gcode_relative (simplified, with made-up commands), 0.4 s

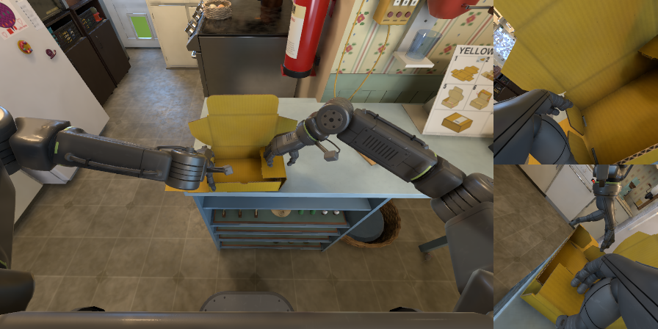R 494 -97 890, 9 -1 -100, 2 100 -1, 40, tips 13 13 104, 17 66 105, 3 64 105, -10 62 102, -23 64 92. L 483 103 865, 9 -13 -99, -98 -16 -7, 81, tips 12 21 98, 17 -96 101, 3 -101 99, -11 -100 97, -24 -97 79. Base. Head 0 52. Camera 146 1 1343, 60 0 -80, 0 -100 0

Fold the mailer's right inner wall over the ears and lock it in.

T1 G91 G1 X2.8 Y-6.8 Z-17.0 A-0.5 B1.3 C0.1 S37.1
T1 M100 (thumb) -0.1 4.6 0.2
T1 M100 (index) 0.3 -2.0 0.0
T1 M100 (middle) 0.0 -1.0 0.2
T2 M100 (middle) 0.2 1.0 0.9
